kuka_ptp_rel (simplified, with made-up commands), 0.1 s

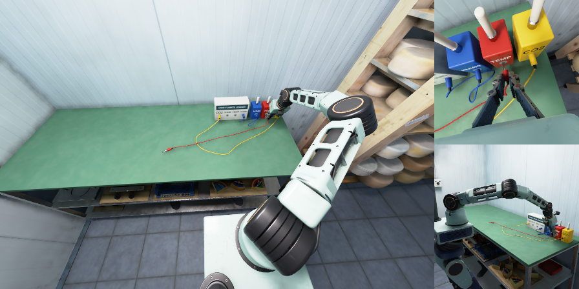R joints 51 72 51 68 -56 37 3, 720 -273 62, 45 1 -89, -2 -100 -2, 13. Torso joints 407. Base. Head -4 52. Camera -5 130 716, 61 -4 -79, -7 -100 0

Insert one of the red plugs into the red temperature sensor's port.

PTP_REL {A1 -0.65, A2 0.70, A3 0.16, A4 -1.53, A5 0.22, A6 0.43, A7 -0.67}
GRIP(0.0)
